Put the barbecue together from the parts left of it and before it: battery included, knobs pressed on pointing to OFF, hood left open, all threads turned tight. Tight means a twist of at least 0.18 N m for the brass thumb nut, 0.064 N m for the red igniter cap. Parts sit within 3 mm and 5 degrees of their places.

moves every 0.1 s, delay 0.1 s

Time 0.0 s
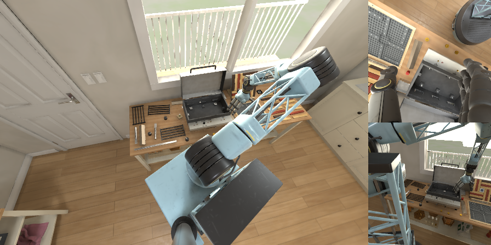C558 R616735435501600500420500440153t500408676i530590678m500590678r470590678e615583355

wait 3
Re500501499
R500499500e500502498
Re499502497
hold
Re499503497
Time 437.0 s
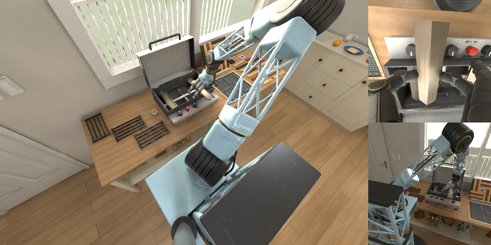C558 R530689438485599506416491446046t500463660i530603672m500532661r470603672e572540360

R448501522502500503500
R449503521502499503500t500519491i500497502m500470484r500498501
R455508519501499503500
R464514516501500502500t500520490i500498502m500469483r500498501
R478519510501500502500
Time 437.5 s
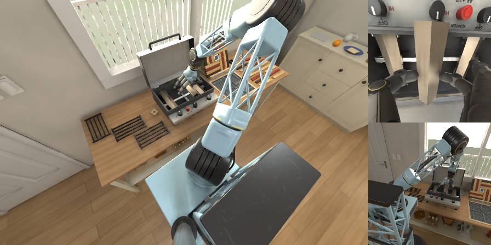C558 R504692450481598507417488446046t500463660i530600674m500532661r470600674e561547373

R490521504t500521490i500498501m500467482r500497501
R498515500
Rt500522489m500466480r500498501
Rt500523489i500498501r500498501
hold
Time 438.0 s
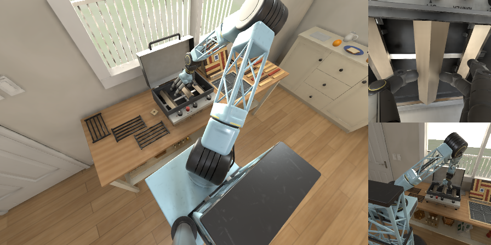C558 R500699451480598508417487445046t500463660i530598675m500531661r470597675e559550377

R501500500
R500502500500500499500
R499505499
R499508499500500499500i500498500
R500511499
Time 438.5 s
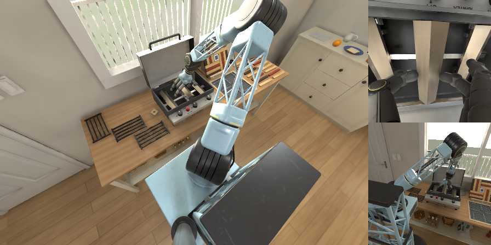C558 R500700451481598508417488445046t500463660i530596676m500531661r470596676e558551378

R500514499
R500516500
R500514500
R500511500
R500509499
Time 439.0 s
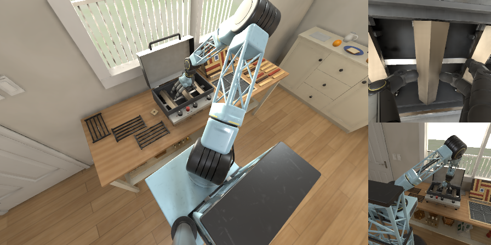C558 R500708451481598508417488445046t500463660i530594676m500531661r470596676e557555382

R500508499
hold
hold
hold
R501500501t500518492m500473486
Rt500506498m500490497
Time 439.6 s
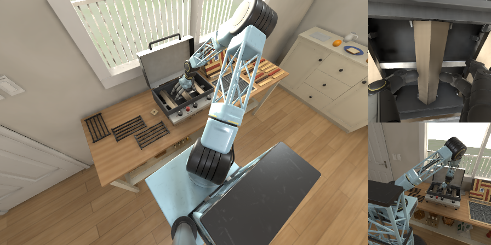C558 R500710451481598508417488445046t500463660i530594676m500532661r470596676e556556383

Rt500500501m500499500
Rt500499501m500501500
R500499500
Rt500497503i500504498m500502499r500504498
Rt500494507i500517491m500507504r500515492
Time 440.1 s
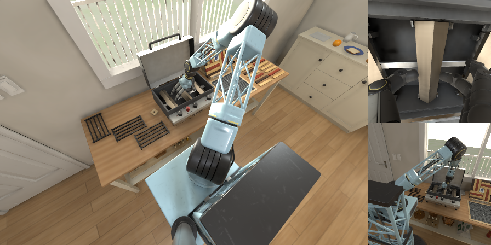C558 R500710451481598508417489445048t500462662i530595676m500533662r470596676e556556383

Rt500496505i500520489m500506504r500517491
Rt500499501i500516490r500516490
Rt500502498i500515490m500501501r500514489
Rt500502496r500511491
R500499500t500501497i500507494r500508493
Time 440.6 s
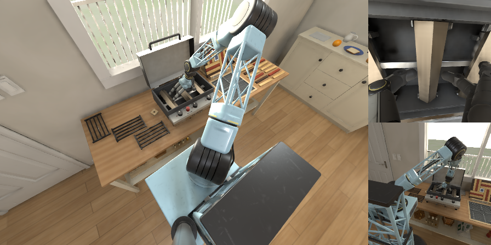C558 R499710451481598508417488445056t500459665i530622660m500538666r470620661e556556383

hold
Ri500504496r500502498
Ri500503497
Ri500503497
Ri500503497r500501500
R500498500i500503497
R500491500i500503497
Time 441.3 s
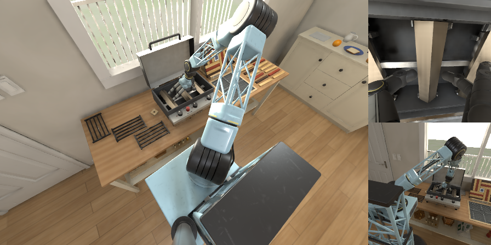C558 R499710451481598508417488445056t500459663i530619662m500539666r470626656e556556383

R500482500i500503497e505491491
R500472500i500503497e506487487
R497467498499501500500t500502497i500508493m500498497e502482485
R486466492499505499500t500505495m500494495e489475484
R474470484499510499500t500508495m500492495e474471484
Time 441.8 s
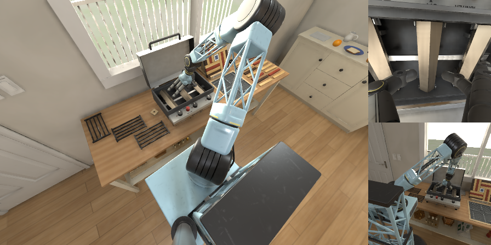C558 R499698451481598508416488447053t500461662i530618663m500537664r470625657e556548376

R461481477498514499500t500510497m500490497e460472487
R455492472498516498500t500508499m500490499e450476491
R454498471498517498500t500506500m500490500
R455498472498517498500t500504501m500495500e456486494
R456498472498517499500t500504501m500495500e463491495
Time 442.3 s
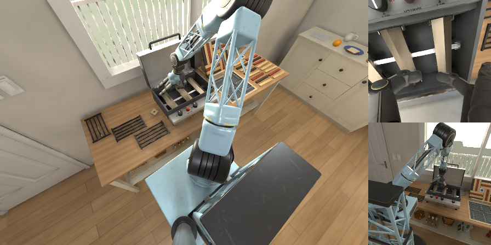C558 R478690438487599510404490472028t500472657i530622660m500523660r470625657e533535371

R457499473498516499500e461491494
R456498472498516499500t500503500
R455498471497516498500t500504500
R455498471497517498500t500499500
R454499472498517499500t500503498i500501499m500494497r500498501
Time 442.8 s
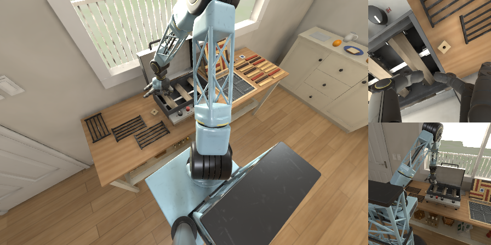C558 R455690424493599510400492503020t500476658i530622660m500519660r470625657e509531366

R453499471498516499500t500502499i500503497m500500499r500499500
R453499470498516499500i500503497m500498499
R453499471498516499500i500505496m500503502r500505496
R453500470497516499500r500505496e465503489
R454500470497515500500t500501500m500502501e467505491
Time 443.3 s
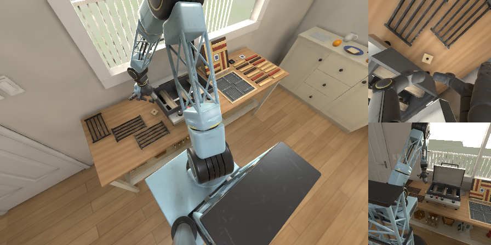C558 R430689409498600508406495533017t500478658i530623659m500518660r470621661e487530358

R454501471498515500500i500501499r500503497e467505490
R454504471498515500500e465507490
R454510472498515500500
R457518473497516500500
R460525475497516500500
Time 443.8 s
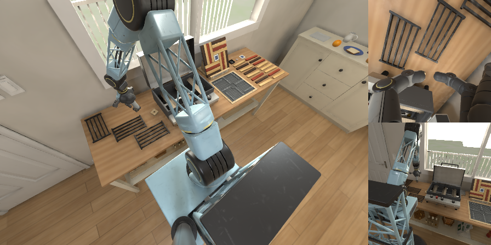C558 R406692394500600505419497559018t500478658i530625657m500519660r470624657e468536354

R465533478498515501500
R470540481499515501500
R476544485499514501500
R481546489499512501500
R487542492499509501500
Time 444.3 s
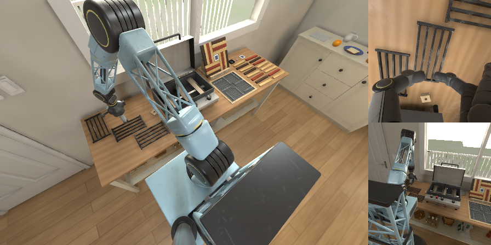C558 R389712384501600501438499579018t500478658i530625657m500519660r470625657e448551354

R492533494499507501500
R496519497
R498507499
hold
hold
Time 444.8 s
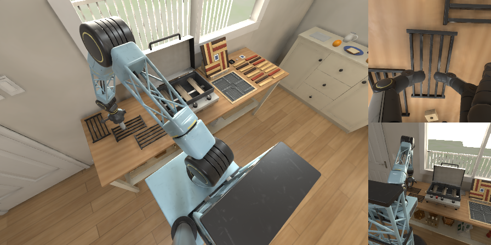C558 R386724382500600500445500584018t500478658i530625657m500519660r470625657e442558355

R501501500
R506508505
R511515509
R513520511
R511522510
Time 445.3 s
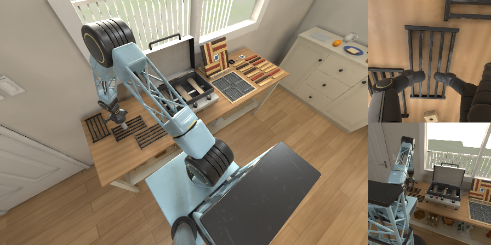C558 R389728384500600500445500583018t500478658i530625657m500519660r470625657e442561358

R507522507
R503519503
R501515500
R500510500
R501506500
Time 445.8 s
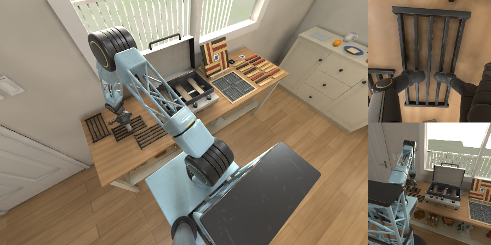C558 R391737387500600500445500584016t500479657i530625657m500518659r470625657e440567361

Rt500503501m500498501
Rt500504501m500497501
hold
R501504500500501500500t500503502m500497502
Rm500497502
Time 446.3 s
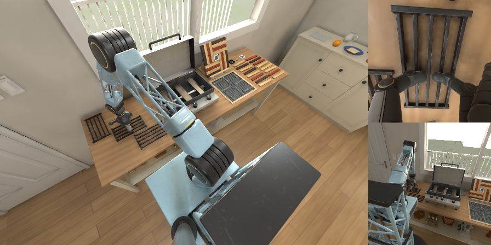C558 R391738387500600500445500584008t500483656i530625657m500514658r470625657e440567361

Rt500502502m500497502
Rt500498501m500496501
Rm500496501
Rt500499500m500501500
Rt500507497i500497503m500491494r500497503
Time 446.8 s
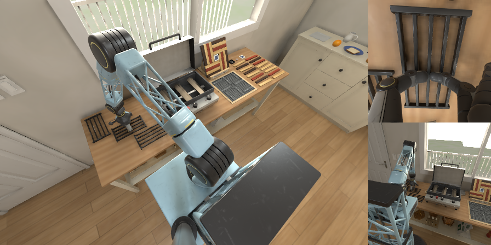C558 R391738387500600500446500584002t500484657i530625657m500509659r470625657e440567361

R501504499t500514493i500493506m500481487r500493506
Rt500519489i500493506m500473480r500493506
Ri500492506m500472479r500492506
Rt500519488i500492506r500492506
Ri500492506m500471478r500492506
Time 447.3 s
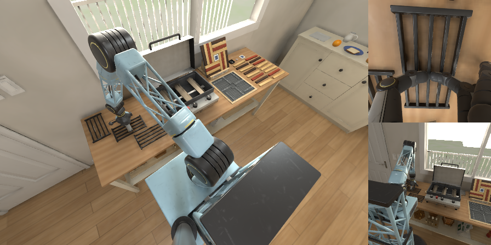C558 R391738387500600500446500584001t500486657i530616664m500510659r470616664e440567361

Ri500492505r500492505
Ri500492505r500492505
R500502500i500492505r500492505e502503504
R500499500i500492505r500492505e503500503
R500495500
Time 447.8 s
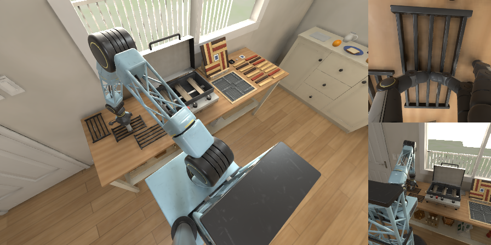C558 R391738387500600501445499584001t500486657i530606671m500510660r470606671e440567362

R500491500i500496502r500495503
R501482500t500521486m500469475
R500472500i500498501r500498501
R500467500i500497501
R499468500
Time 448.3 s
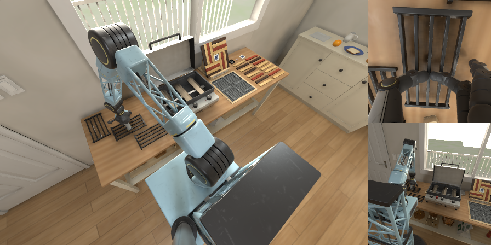C558 R391730387500600501446499584000t500486659i530600674m500509662r470600674e444560359

R500476500
Ri500497501r500499500
R501496500
Rr500498501
Rr500497501
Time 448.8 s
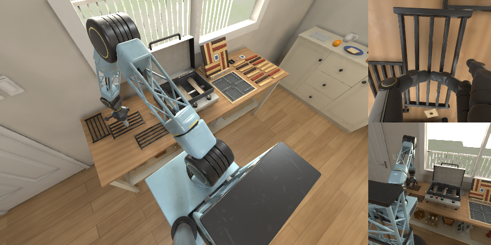C558 R391723387500600500446500584000t500487659i530595676m500509662r470599675e446557358

hold
R501495500
R503484501500502500500r500498501
R506469501500505500500
R509454502499507501500
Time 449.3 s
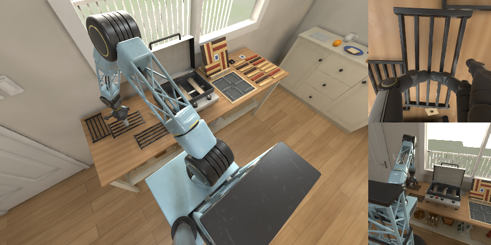C558 R393718387500600500449500586000t500487660i530595676m500509662r470595676e449552356

R511447503499509501500
R516445505499511500500
R522447505499514500500
R531453508499517500500
R540462511499519500500
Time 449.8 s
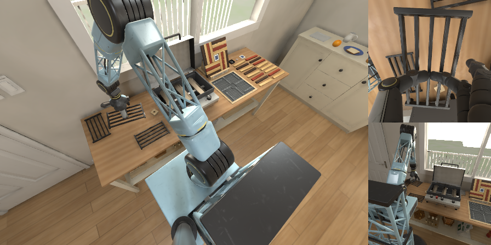C558 R402692389499600499469500595000t500487660i530595676m500509662r470594677e464534348

R547474513499520500500
R551485514499521501500
R553493516499522501500e528488501
R553496519499523501500e526492504
R551498523499523500500e522494505
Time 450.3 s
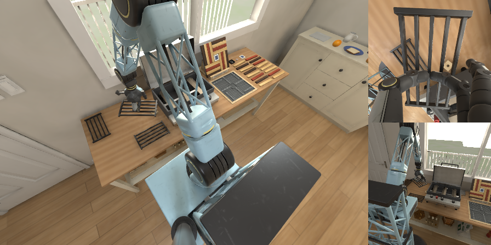C558 R429686397497600499508501600000t500487660i530595676m500509662r470594677e479525346

R549498527499524501500
R546499532500525501500
R543499536500525501500
R539500539500525501500
R537500542500526501500
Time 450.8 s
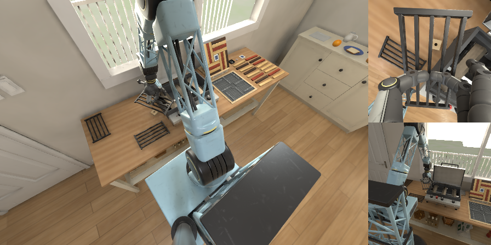C558 R452687414494600500552503586000t500487660i530595676m500509662r470594677e488525352

R537500541500525500500
R534500539500524501500
R528502532501520501500
R523506525501516500500
R513511515501509500500
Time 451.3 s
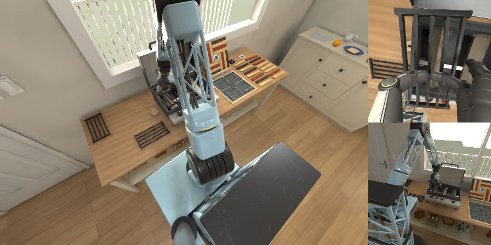C558 R468689432493600502581504558000t500487660i530595676m500509662r470594677e491530360

R506515506501504500500
R501510501
hold
hold
hold
